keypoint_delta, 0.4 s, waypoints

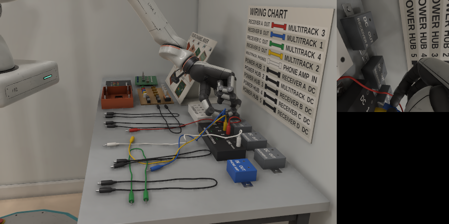R 178 349 920, 13 70 -70, 99 -1 16, 0, tips 25 53 155, 26 79 157, 9 64 89, -15 61 80, -31 60 72. Base. Camera 422, 0 34 94, 100 0 0

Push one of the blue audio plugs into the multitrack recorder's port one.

R501504495501502502501501501t501507497i501494497m500500499r500500500l501500500 B500501500
